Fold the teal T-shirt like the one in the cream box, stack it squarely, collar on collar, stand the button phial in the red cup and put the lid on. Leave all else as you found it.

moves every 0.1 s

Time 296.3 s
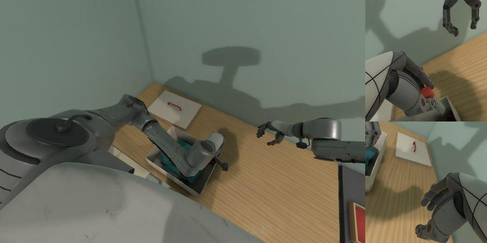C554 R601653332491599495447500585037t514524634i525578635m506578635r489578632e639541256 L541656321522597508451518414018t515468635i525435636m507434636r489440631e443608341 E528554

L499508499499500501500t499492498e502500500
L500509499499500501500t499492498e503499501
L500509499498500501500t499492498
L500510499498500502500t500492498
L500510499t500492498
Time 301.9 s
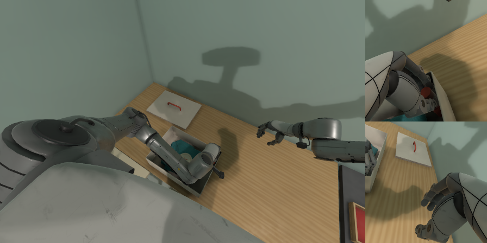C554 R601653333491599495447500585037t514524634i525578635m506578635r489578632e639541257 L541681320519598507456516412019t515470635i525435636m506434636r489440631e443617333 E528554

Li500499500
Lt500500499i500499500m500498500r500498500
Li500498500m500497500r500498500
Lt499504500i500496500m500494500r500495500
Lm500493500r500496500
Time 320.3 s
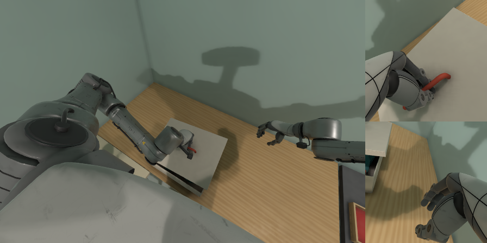C554 R601653332491599494447500585037t514524634i525578635m506578635r489578632e639541256 L502660324495600491448490415000t518453632i526446635m507449633r489444630e414587346 E528554

L500500495t503475488i495516492m499506497r500504498
Lt503475488r501506497
Lt503475488
Lt503475487i497517492r500501500
Lt503475487r500499501
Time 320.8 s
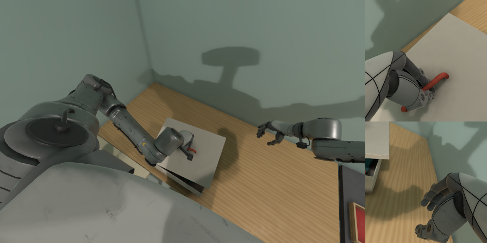C554 R601653332491599494447500585037t514524634i525578635m506578635r489578632e639541256 L502660323495600491448490415000t518453632i526446635m506450633r489446630e414588346 E528554

Lt503475488i496518492
L499500500t505475487i493516492r500505498
L499500501r500506497
Lt503475488i494517492
Lt503475488i496517492
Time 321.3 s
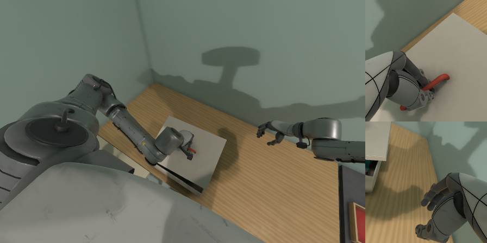C554 R601653332491599494447500585037t514524634i525578635m506578635r489578632e639541256 L502660323495600491448490415000t518453633i524445635m506450633r489448629e414588346 E528554

Lt503475488r500501500
Lt503475488
Lt503474488
L500499498500501501500t503475488r500502499
L500499498499501501500t503474488r500503499
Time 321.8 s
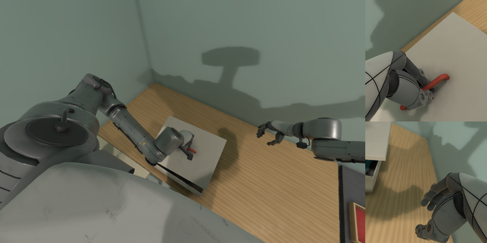C554 R601653332491599494447500585037t514524634i525578635m506578635r489578632e639541256 L502660323494599491447490416000t518453633i524445635m506450633r489448630e414588346 E528554

Lt503474487
L499500499498500501500t503474487
L499500499498500502500t503474487
L500500499498501502500t503474487
L500501498497501502500t503474487
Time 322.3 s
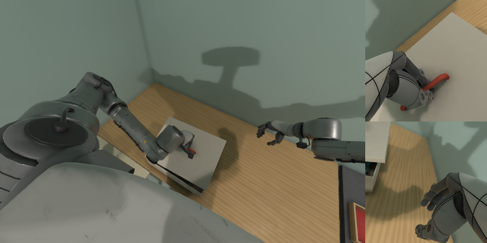C554 R601653332491599494447500585037t514524634i525578635m506578635r489578632e639541256 L502661322492599487447485417000t518453633i524445635m506450633r489448630e415587347 E528554

L500501498497501502500t503474487r500503499
L499501498497501501500t503474487
L500501498497501501500t503474487
L499502498497501502500t503474487r500503498
L500502498497501502500t503474487
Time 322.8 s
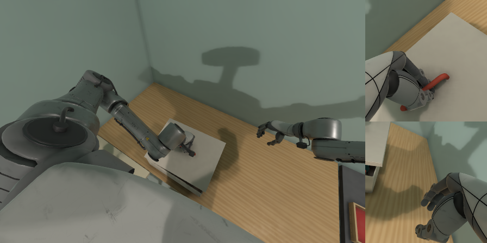C554 R601653332491599494447500585037t514524634i525578635m506578635r489578632e639541256 L502662322488598482446478419000t518453633i524445635m506450633r489449629e416585348 E528554

L500503498497501502500t503474487
L500503498497501502500t503474487
L499503499498501502500t503474487
L499503499498501502500t503474487e505495504
L500503498497501502500t503474487
